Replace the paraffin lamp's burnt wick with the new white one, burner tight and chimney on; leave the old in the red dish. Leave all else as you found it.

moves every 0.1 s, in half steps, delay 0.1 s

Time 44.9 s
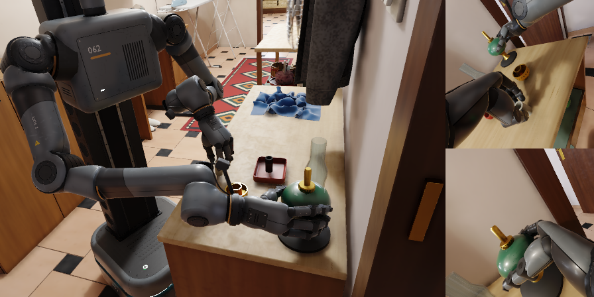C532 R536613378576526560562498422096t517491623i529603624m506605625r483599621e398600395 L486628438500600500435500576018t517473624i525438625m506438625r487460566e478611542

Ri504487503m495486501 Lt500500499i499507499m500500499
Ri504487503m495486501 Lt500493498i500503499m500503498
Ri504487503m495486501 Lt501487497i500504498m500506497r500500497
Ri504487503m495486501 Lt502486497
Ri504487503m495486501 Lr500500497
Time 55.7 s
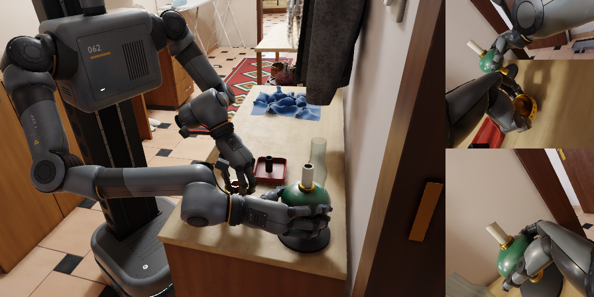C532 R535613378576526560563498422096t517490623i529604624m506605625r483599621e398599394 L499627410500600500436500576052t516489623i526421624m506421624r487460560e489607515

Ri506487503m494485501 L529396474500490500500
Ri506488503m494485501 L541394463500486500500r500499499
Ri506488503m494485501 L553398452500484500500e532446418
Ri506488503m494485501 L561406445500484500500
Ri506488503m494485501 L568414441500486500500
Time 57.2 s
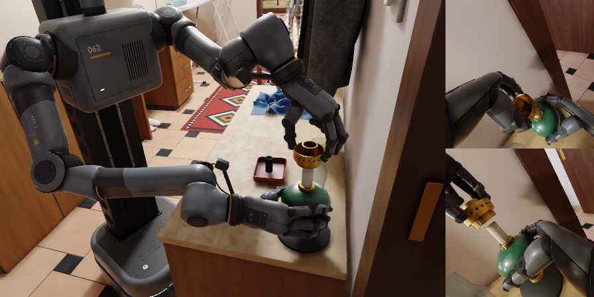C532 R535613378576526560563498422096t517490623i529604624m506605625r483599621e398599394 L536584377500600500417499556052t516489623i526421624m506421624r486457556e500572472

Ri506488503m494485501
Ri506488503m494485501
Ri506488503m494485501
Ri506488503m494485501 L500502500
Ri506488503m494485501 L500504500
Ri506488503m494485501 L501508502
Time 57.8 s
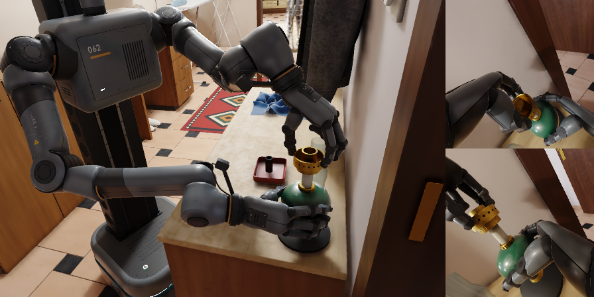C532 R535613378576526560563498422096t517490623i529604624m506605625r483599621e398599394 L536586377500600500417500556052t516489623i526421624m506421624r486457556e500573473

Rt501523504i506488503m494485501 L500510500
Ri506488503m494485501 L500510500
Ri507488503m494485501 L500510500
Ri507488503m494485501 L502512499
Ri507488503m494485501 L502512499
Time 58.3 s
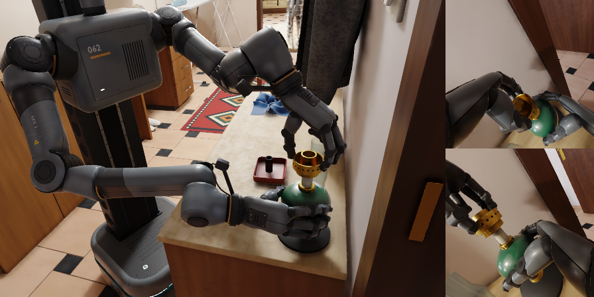C532 R535613378576526560563498422096t517490623i529604624m506605625r483599621e398599394 L536588377500600500417500556052t516489623i526421624m506421624r486457556e499574473

Ri507488503m494485501 L500512500t504470495
Ri507488503m494486501 L500510500
Ri507488503m494485501 L500510500
Ri507488503m494485501 L502510499
Ri507488503m494485501 L502510499
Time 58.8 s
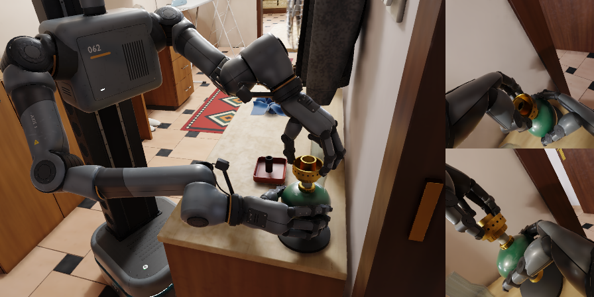C532 R535613378576526560563498422096t517490623i529604624m506605625r483599621e398599394 L536591377500600500417500556052t517489624i526421624m506421624r486457556e499576474

Ri507488503m494485501 L501510502
Ri507488503m494486501 L501510502
Ri507488503m494486501 L502510499
Ri507488503m494485501 L502512499e505500504
Ri507488503m494485501 L500512500
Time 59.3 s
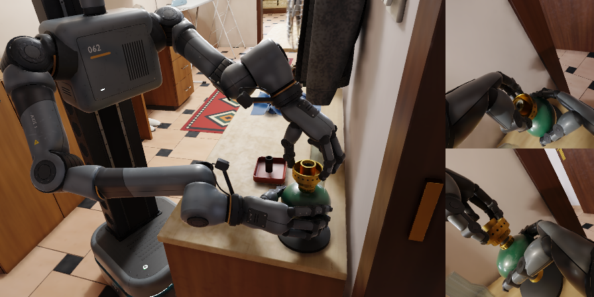C532 R535613378576526560563498422096t517490623i529604624m506605625r483599621e398599394 L536594377500600500417500556052t517489624i526421624m506421624r486457556e499577474

Ri507488503m494485501 L500510500
Ri507488503m494486501 L500510500
Ri507488503m494485501 L500510500
Ri507488503m494485501 L500510500
Ri507488503m494485501 L500512500
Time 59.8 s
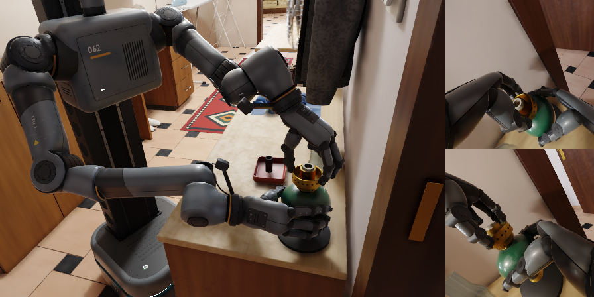C532 R535613378576526560563498422096t517490623i529603624m506605625r483599621e398599394 L536596377500600500417500556052t517489624i526421624m506421624r486457556e499578475

Ri507488503m494486501
R500500500500500500500i507488503m494485501 L500500500
Ri507488503m494485501
Ri507488503m494485501 Lt502471494
Ri507488503m494485501
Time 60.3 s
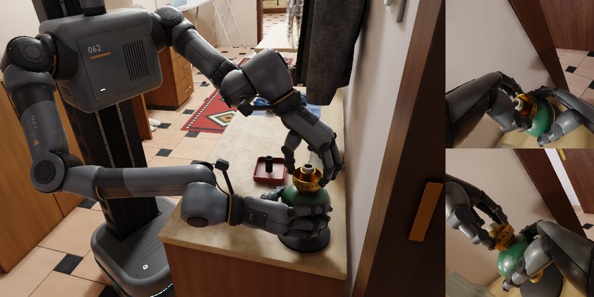C532 R535613378576526560563498422096t517491623i529604624m506605625r483599621e398599394 L536597377500600500417500556052t517489623i526421624m506421624r486457556e499578475

Ri507488503m494485501
Ri507488503m494485501
Ri507488503m494485501 L500500500500504500500
Ri507488503m494485501 L500500500500518500500
Ri507488503m494485501 L500500500500532500500
Ri507488503m494485501 L500500500500544500500
Ri507488503m494485501 L500500500500550500500
Ri507487503m494485501 L501500502500546500500
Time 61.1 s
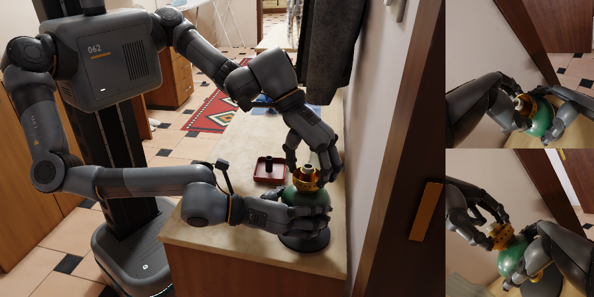C532 R535613378576526560563498422096t517491623i529604624m506605625r483599621e398599394 L536597377500600500431500573052t517489623i526421624m506421624r486457556e501579478

Ri507487503m494485501 L501498502500538500500t501471495i499513498
Ri507488503m494485501 L500498500500522500500
Ri507488503m494485501
Ri507488503m494485501
Ri507488503m494485501
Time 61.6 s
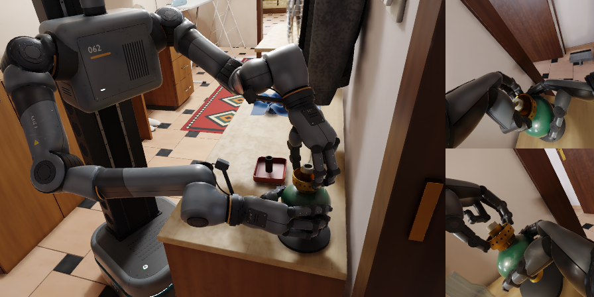C532 R535613378576526560563498422096t517491623i529604624m506605625r483599621e398599394 L536597377500600500454500589052t517489623i526421624m506421624r486457556e503578481

Ri507488503m494485501
Ri507488503m494485501
Ri507488503m494485501 L501498502
Ri507488503m494485501
Ri507488503m494485501
Ri507488503m494485501
Ri507488503m494485501
Rt500523504i507488503m494485501 Lt502472496m500515497
Ri507488503m494485501 L499498503t501487499i500506500m500507499
Ri507488503m494485501 Lt500501500i500499500m500501500
Ri507488503m494485501 L500498504m500499500
Ri507488503m494485501 L499496503t500502500i500499500
Ri507488503m494485501 L479496500t500502500i500499500m500499500
Ri507488503m494485501 L450498496t500503500i500498500m500498500
Ri507488503m494486501 L428500511t500507500i501492500m500493499r500501504
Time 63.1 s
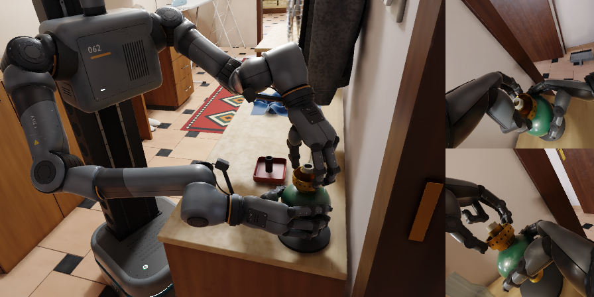C532 R535613378576526560563498422096t517490623i529603624m506605625r483599621e398599394 L535597377500600500453500588058t517491624i527417625m506416625r486457556e503579481

Ri507488503m494486501 L424502536t500511500i501487500m500491499r500503506
Ri507488503m494486501 L445502561t500508500i501491500m500495499r500502508
Ri507488503m494485501 L477500577
Ri507487503m494485501 L514500575m500504500r500500504
Ri507487503m494485501 L549502562m500506500
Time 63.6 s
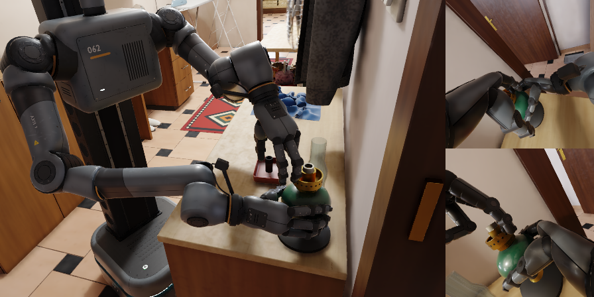C532 R535613378576526560563498422096t517491623i529604624m506606625r483599621e398599395 L519596386500600499455501589084t517502624i528405625m506398624r487460564e501589490

Ri507487503m494484501 L568504544e521494534
Ri507487503m494484501 L568504531t500499500r500500501
Ri507487503m494484501 L567502508
Ri507487503m494484501 L566502479i500497499
Ri507487503m494484501 L549500449i501495499
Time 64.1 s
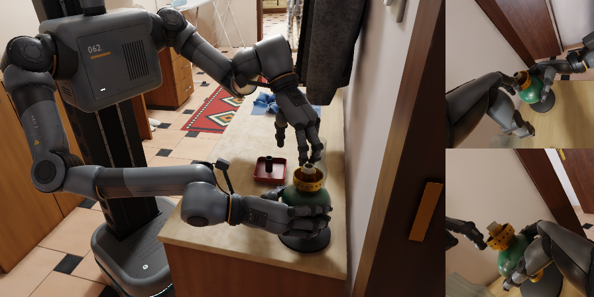C532 R535613378576526560563498422096t517491623i529604624m506606625r483599621e398599395 L534597397500600500454500589078t517501624i528409625m506405624r487460567e506588498

Ri507487503m494484501 L517500428i501493499
R500500500i507487503m494484501 L482498427m500501500
Ri507487503m494485501 L451498441i500496500
Ri507488503m494485501 L435498458
Ri507487503m494485501 L433500471i500503501
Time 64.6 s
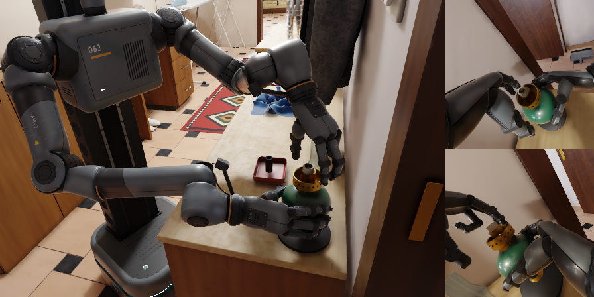C532 R535613378576526560563498422096t517491623i529603624m506606625r483599621e398600395 L536596381500600500453500588082t517501624i528400624m506405624r487460567e504581484

R500500500t501522504i507487503m494485501 L432502493i500504501m500502501
Ri507487503m494485501 L429502521i500503500m500505501
Ri507487503m494485501 L451502551m500507501
Ri507487503m494485501 L480502571m500509501
Ri507487503m494484501 L515504572m500508501
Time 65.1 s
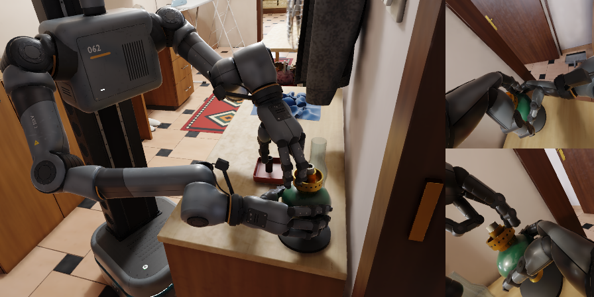C532 R535613378576526560563498422096t517491623i529604624m506606625r483599621e398599395 L520596385500600499455501589081t517501624i528405625m506402624r487460567e501589490

R499500498i507487503m494484501 L548506560m500505500
R502500499i507487503m494484501 L561506544
Ri507487503m494484501 L562502529m500498500
R499500498i507487503m494485501 L566500507m500496500
Ri507487503m494485501 L568500478m500496500
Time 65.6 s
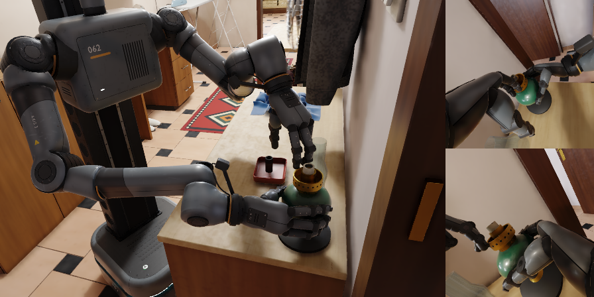C532 R536613378576526560563498422096t517491623i529604624m506606625r483599621e398599395 L531597397500600499454501589076t517501624i528407625m506409625r487460567e504590498

Ri507487503m494484501 L550500451i501495500
Ri507487503m494484501 L520500429i501493499
Ri507487503m494485501 L483500429
Ri507487503m494485501 L452500440i500496499
Ri507488503m494485501 L436498456i500501500
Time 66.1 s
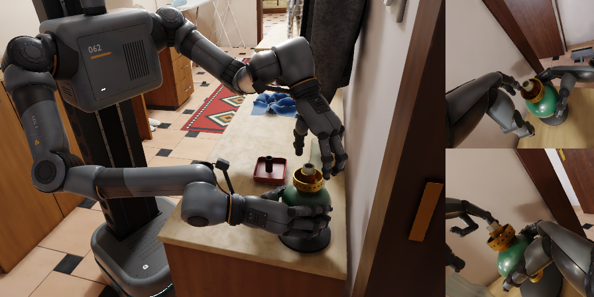C532 R536613378576526560563498422096t517490623i529603624m506606625r483599621e398600395 L541597385500600500453500588081t517501624i528401624m506405625r487460567e505581487

Ri507487503m494485501 L431500468i500503501
R500500500i507487503m494485501 L432502493i500503501
Ri507487503m494485501 L432502522i500503501e494528522
Ri507487503m494485501 L450502549i500502500m500506500
Ri507487503m494485501 L477504570m500507500
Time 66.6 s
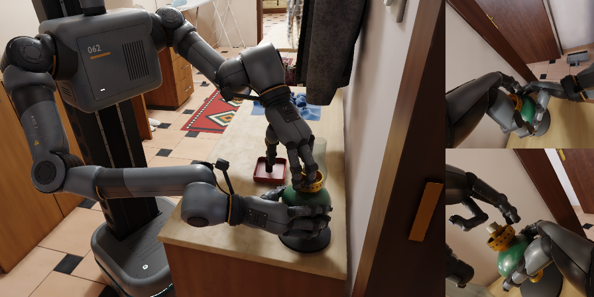C532 R535613378576526560563498422096t517491623i529603624m506606625r483599621e398599395 L522596381501600499454501589082t517501624i528404625m506400624r487460567e501587487

Ri507487503m494485501 L515504572m500508500
R499500498i507487503m494485501 L549502562
Ri507487503m494484501 L561504544
Ri507487503m494485501 L562500529m500498500
Ri507487503m494485501 L565500509m500497500
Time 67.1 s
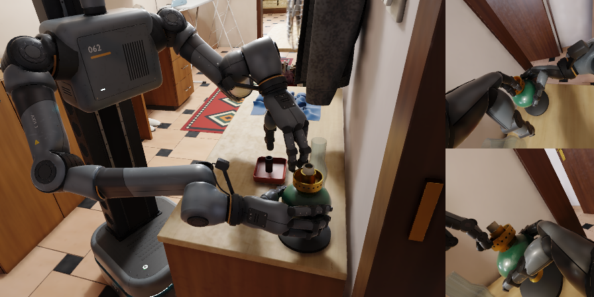C532 R535613378576526560563498422096t517491623i529603624m506606625r483599621e398599395 L528597396500600499454501589077t517501624i528406625m506408624r487460567e504590497

Ri507487503m494485501 L572498480
Ri507487503m494485501 L554500449
Ri507487503m494485501 L522500425
Ri507487503m494485501 L487500424
Ri507487503m494485501 L456500438
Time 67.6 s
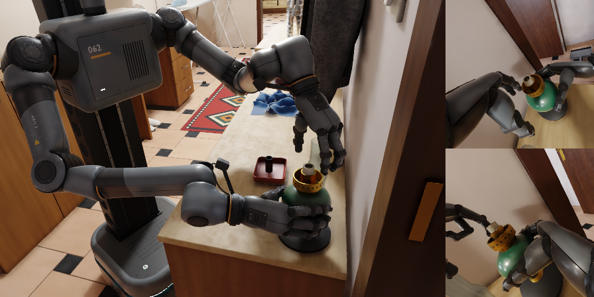C532 R536613378576526560563498422096t517491623i529603624m506606625r483599621e398600395 L542597389499600500453500588079t517501624i528406625m506406624r487460567e506582489

Ri507487503m494485501 L457504456
Ri507487503m494485501 L482510469
Ri507487503m494485501 L503510480
Ri507487503m494485501
Ri507487503m494485501
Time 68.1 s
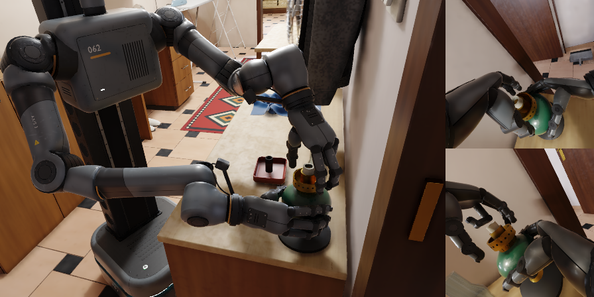C532 R536613378576526560563498422096t517491623i529603624m506606625r483599621e398600395 L536598377500600500454500589079t517501624i528405624m506406624r487460567e503579481

Ri507487503m494485501
Ri507487503m494485501 Li500502500m500501500
Ri507487503m494485501 Lt500494500i499507500m500507500
Ri507487503m494485501 Lt500488500i499512500m500512500
Ri507487503m494485501 Lt500488500i499513500m500512500
Ri507487503m494485501 Lt500489500i499513500m500512500
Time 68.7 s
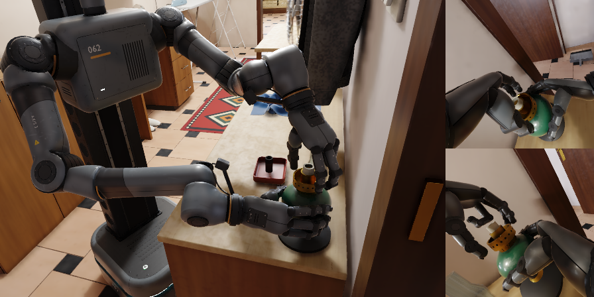C532 R536613378576526560563498422096t517491623i529603624m506606625r483599621e398600395 L536598377500600500454500589062t517493624i527414625m506415624r487460567e503579481

Ri507487503m494485501 Lt500490500i499511500m500511500
Ri507487503m494485501 Lt500496500i500502500m500502500
Ri507487503m494485501 Lt501485498i500506499m500505498r500500498
Ri507487503m494485501 Lt502474496i499511499m500510497r500500497
Ri507487503m494485501 Lt502473495i499513498m500513497r500500497
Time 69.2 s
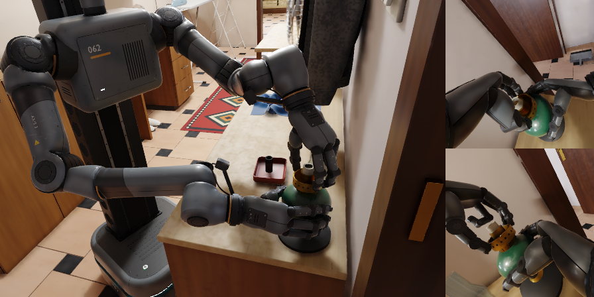C532 R536613378576526560563498422096t517491623i529603624m506606625r483599621e398600395 L536598377500600500454500589053t517488624i527419625m506419624r487460566e503579481

Ri507487503m494485501 Lt502472495i499516498m500516497r500500497
Ri507487503m494485501 L500500500500508500500r500500497
Ri507487503m494485501 L500500500500518500500i499516498r500500497
Ri507487503m494485501 L500500500500526500500r500500497
Ri507487503m494485501 L500500500500528500500
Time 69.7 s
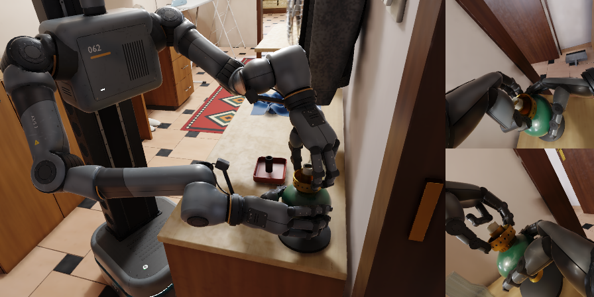C532 R536613378576526560563498422096t517491623i529603624m506606625r483599621e398600395 L536598377500600500461500592052t517488624i527420625m506419625r487460561e503579481

Ri507487503m494485501 L500500500500528500500r500499497
Ri507487503m494485501 L500500500500530500500
Ri507487503m494485501 L498500501500530500500
Ri507487503m494485501 L498500501500530500500r500499499
Ri507487503m494485501 L498500501500528500500
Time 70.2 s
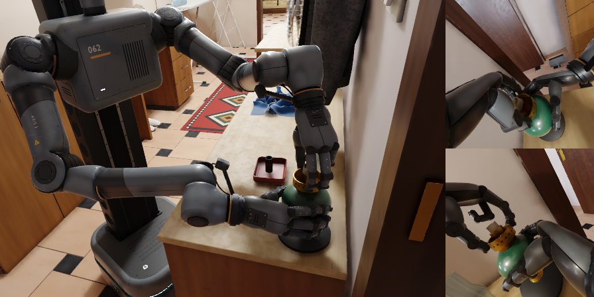C532 R536613378576526560563498422096t517491623i529603624m506606625r483599621e398600395 L536598377500600500486500599052t518488624i527420625m506420625r487459557e505576481

Ri507487503m494485501 L498500501500528500500t500471494m500514496r500498499
Ri507487503m494485501 L498500501501526502500
Ri507487503m494485501 L497500499501518502500t497472494
Ri507487503m494485501 L498500501500494500500
Ri507487503m494485501 L498500501499490498500t494472494m500513497
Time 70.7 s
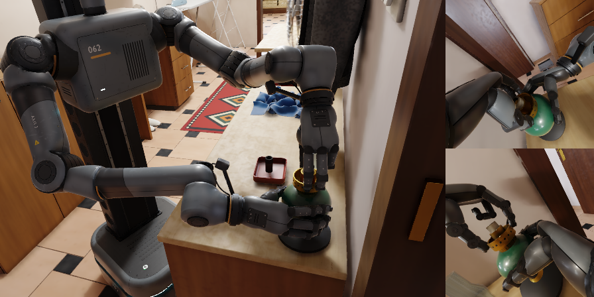C532 R536613378576526560563498422096t517491623i529603624m506606625r483599621e398600395 L537598377500600500501500600052t521488624i527419625m506420624r486457556e506573480

Ri507487503m494485501
Ri507487503m494485501
Ri507487503m494485501
Ri507487503m494485501 Lt497483498i500510499m500508498
Ri507487503m494485501 L500498500t499497500i500502500m500502500
Ri507487503m494485501 Lt500501500i500499500m500499500
Rt502522504i507487503m494485501 Lt500501500i500499500m500499500
Ri507487503m494485501 L500494500t500501500i500498500m500498500
Ri507487503m494485501 L500486500t500502500i500498500m500498500
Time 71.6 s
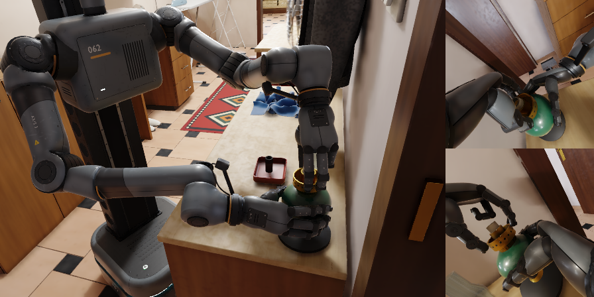C532 R536613378576526560563498422096t517491623i529603624m506606625r483599621e398600395 L537598377501600500499500600056t520490624i527417625m506418625r486457556e506574481

Rt501522504i507487503m494485501 L500472500t499507500i501493500m500493500r500501503
Ri507487504m494485501 L499456503t498511500i501488500m500488500r500501505
Ri507487503m494485501 L504440511500496500500t498509500i501491500r500501505
Ri507486503m494485501 L511432533500490500500r500501505
Ri507486503m494485501 L523436561500484500500t499501500r500501505
